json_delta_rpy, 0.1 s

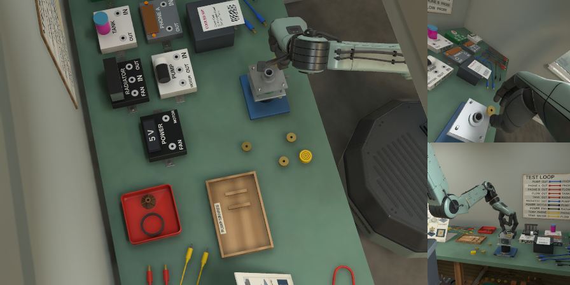R 489 -363 174, 0 0 -100, -43 -90 0, 30, tips 19 31 148, 30 81 150, 8 80 150, -13 48 79. Base. Camera 1046 186 1591, -20 -29 -94, -84 54 1

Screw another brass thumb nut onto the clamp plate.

{"arm": {"position": {"x": 5.3, "y": 17.5, "z": 4.9}, "rotation": {"roll": 0.1, "pitch": 0.1, "yaw": 4.7}}}
